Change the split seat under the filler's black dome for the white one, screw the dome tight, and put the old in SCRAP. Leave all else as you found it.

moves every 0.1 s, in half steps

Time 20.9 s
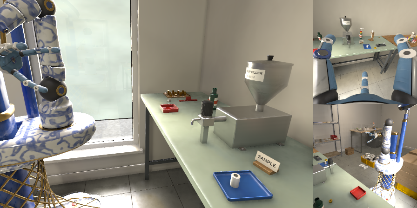C518 R414513390599508492490542410142t500418647i571541647m429541647e384463454

hold
B502497500
B508488500
B516475500
B524464500
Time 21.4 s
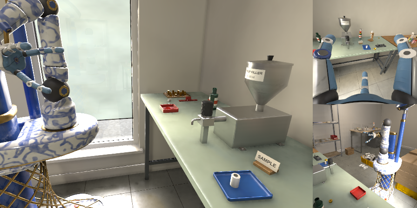C518 R420513386599508492490542410142t500418647i571541647m429541647e389463451

B529455501
B533450501
B534448500
B533449500
B530454500
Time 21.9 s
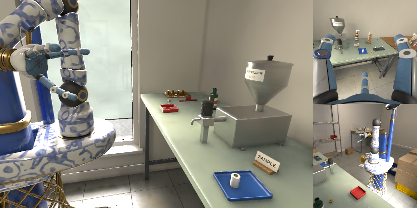C518 R447513370599508492490542410142t500418647i571541647m429541647e415463435

B526461501
B519471500
B511483500
hold
hold
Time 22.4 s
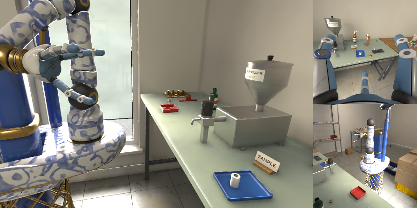C518 R458513363599508492490542410142t500418647i571541647m429541647e428463427

hold
hold
hold
hold
R520504498504494509500t500502500i498499500m502499500
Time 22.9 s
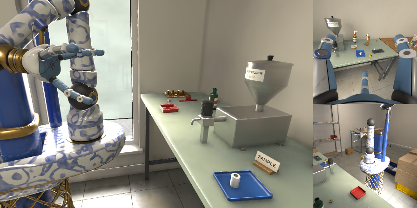C518 R458513363599508493490543410142t500418647i571541647m429541647e428463427

R546510494508488519500t500508500i493496500m507496500
R576516492513484530500t500512500i490494500m510494500
R598520491513480540500t500511500i491495500m509495500
R616522496510478547500t500508500i491495500m509495500
R625522500509480551500t500506500i491495500m509495500
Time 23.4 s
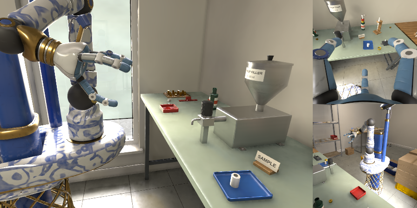C518 R481519362591540512490548413118t500433647i558533647m442533647e430464429

R633522510503480553500t500505500i491495500m509495500
R639524517497478552500t500505500i491495500m509495500
R639524530490476551500t500507500i491495500m509495500
R638522542486474548500t500507500i491494500m509494500
R633520559480474541500t500508500i491494500m510494500
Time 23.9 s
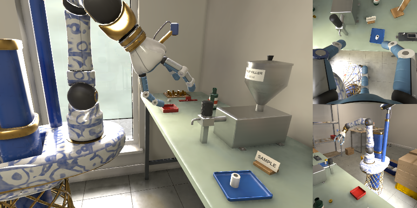C518 R515526370560576525490538408090t500442647i544525647m456525647e432464421

R626518573479472535500t500508500i490494500m510494500
R615518590478474533500t500508500i495498500m504498500
R604520603480480533500t500508500i495498500m505497500
R592520613485494536500t500509500i497498500
R580520618489512537500t500502499i495497499m505497499e579526459
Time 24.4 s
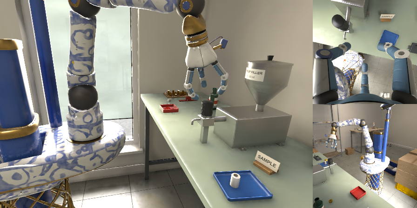C518 R541531395528594518495521402069t500455647i536521647m464520647e443467407

R568522616494538538500t500513498i482489495m518490495
R559522612496560540500t500504500i499500500m501500500
R549520604493572536500t500509499i493496498m507496498
R540520592490574531500t500498501i508505502m492505502
R526514572488564521500i506503501
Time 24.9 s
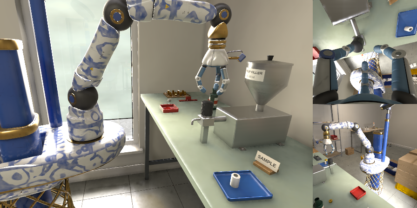C518 R553537420504600504440505420055t500462646i530517646m470517646e468476408

R515510552490546512500
R506506527493526506500t500499500
R503502512
R500500502500502500500
hold
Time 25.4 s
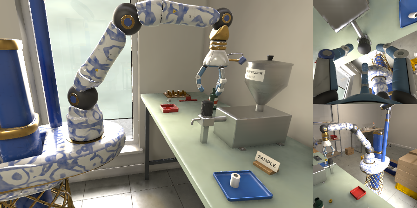C518 R555538426500600500428500431063t500460647i534520647m466520647e475479413

hold
R493518506t500501500i499500500m501499500
R486538509t500507499i491495498m509495498
R484554510t500502500i498499500m502499500e490494492
R489558506t500505499i494496499m506496499
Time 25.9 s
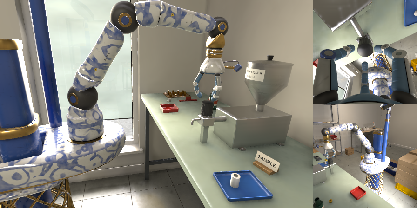C518 R552546427500600500428500431054t500464646i530517646m470517646e473478412

R495558503t500500501i502501501m498501501
R496550501
R498530500
R500512500
hold
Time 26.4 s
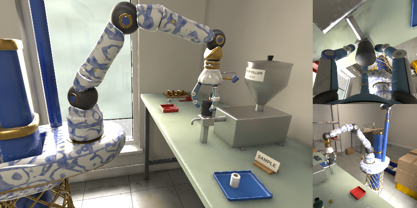C518 R552555428500600500428500431056t500464647i531518647m469518647e473478411

R500500500
R500500498
hold
Rt500504500i497499500m503498500
R500500500500498502500t500506500i496498500m505497500
R500500500500496502500t500506500i496497500
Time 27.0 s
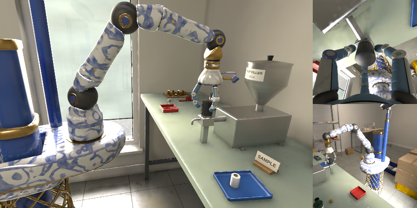C518 R552555427500600500428500431051t500467647i529517647m471517647e474478411

R500500500500494500500t500506500i496497500m505497500
R500500500500492500500t500506500i496497500m505497500
R500498500500492500500t500501499i499500500m505497500
R500500500502492500500t500508497i492495497m508496497
R500500500502488500500t500519492i478487490m522488489
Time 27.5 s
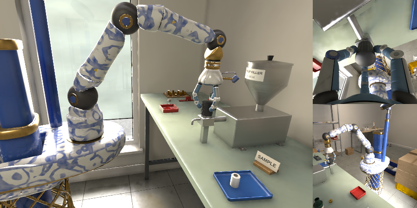C518 R552555427500600500433500426043t500472647i527516647m475514647e474479411

R500500500500478500500t500524489i472482484m528485483
R500498500500460498500t500526487i470481482m531484481
R498498500500438498500t500528486i469478480m535483478
R498498500500412500500t500530484i467475477m539483475e504508479
R498498500500394500500i468475477m539484475
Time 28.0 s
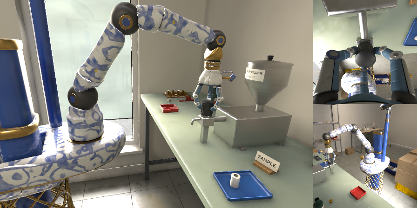C518 R552555427500600500471500404039t500474646i523517646m474511646e474479409

R500498500502384500500
R500498500502382498500e504510472
R500498500502384498500
R500498500502384500500
R502498502502384500500e510518471
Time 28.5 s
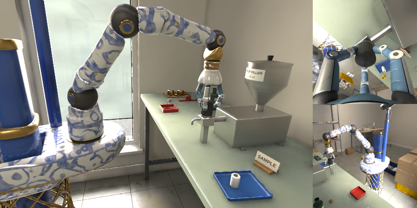C518 R551555427500600500567500426039t500474646i525515646m476513646e475482402

R502498502502384500500
R502498502502382498500
R501498504502382500500e510520469
R501498504502384500500m538483475
R501498504502384500500
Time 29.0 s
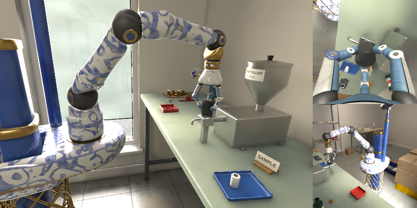C518 R552555427500600500598500521039t500474646i525515646m476513646e477487395

R501498504502384500500e512528471
R501498504502384500500
R499498504504384499500
R499498506502382500500e513528477
R499498504502382500500
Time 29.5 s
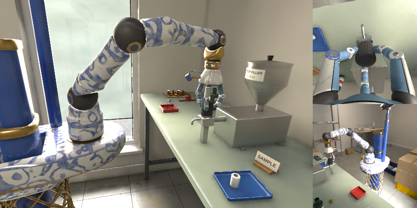C518 R552555427500600500530500595039t500474646i525514646m476513646e480493388

R497498505502384500500
R497498505502384500500e516532480
R497498505502384500500
R497498503502382500500
R495498503500382500500e513530485
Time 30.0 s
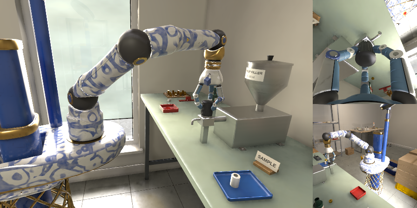C518 R552555427500600500433500574039t500474646i526514646m477513646e484501383

R495498503500384500500
R497498503502392500500
R496498501502430502500
R496500501500472502500
Ri464478475m537483475
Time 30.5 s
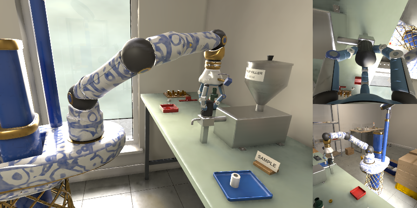C518 R552555427500600500401500511039t500474646i526514646m477514646e486506381

R496498501500500500500
R498498500
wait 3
R500500500500500500500
hold
hold
Rt500529485i463479476m536481475
Rt500528486i465480477m535482477
R498498498500502500500t500514495i481489492m518490492
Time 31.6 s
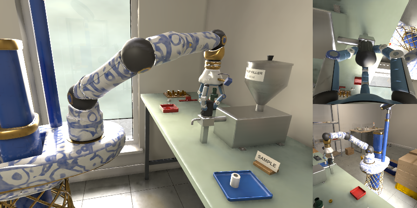C518 R552555427500600500401500510039t500474646i526514646m477514646e486506381

R496498499500506502500t500499500i500499500m501500500
R496500499500508502500i501500500m499500500
R496500499500508500500t500499500i501501500m499501500
R498500498500512500500t500500499i501502500m499501500
R497500497500520500500t500498500i502502500m498502500
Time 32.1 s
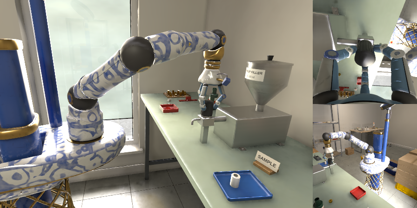C518 R552555427500600500402500519045t500470646i529515647m475515647e486505381

R499498496500544502500t500495500i503503500m495503500
R500498498500572502500t500495500i502502500e493484506
R500498500498596500500t500496500i500501500
R500500500498608500500t500499500
R498500500498612502500m499500500e487474515
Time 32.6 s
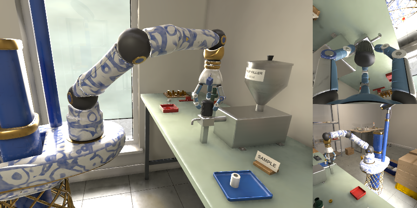C518 R552555427500600500441500581054t500465647i530517647m470518647e483500383

R500500500500614502500
R502498500500616500500e487474517
R500498500498616500500
R498500500498614502500
R500500500500616502500e489474523
